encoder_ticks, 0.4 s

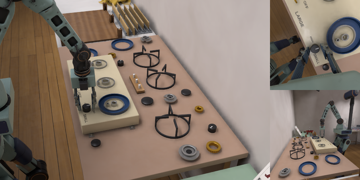R joints 20 26 25 131 -11 25 -71, 391 46 90, 1 10 -99, 99 -10 0, 48. Torso joints 398. Base. Camera 296 -1071 966, 22 78 -59, 96 -27 0
2271,2340,2332,3536,1921,2332,1242,48,398,0,0,2048

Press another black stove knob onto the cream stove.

2314,2276,2378,3527,1966,2405,1208,48,398,0,0,2048
